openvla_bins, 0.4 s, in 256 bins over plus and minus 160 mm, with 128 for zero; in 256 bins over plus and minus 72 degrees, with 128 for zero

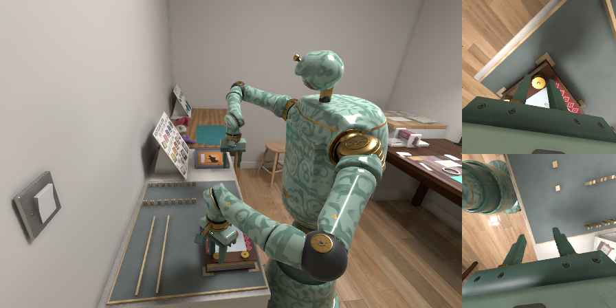R 3 48 1066, -5 91 42, -99 1 -14, 54. L -45 315 726, -5 91 41, -72 -32 61, 34. Base. Camera 1462, 5 -91 -42

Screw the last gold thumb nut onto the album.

128 128 128 128 128 128 126 128 129 128 125 185 154 0 128 128 128
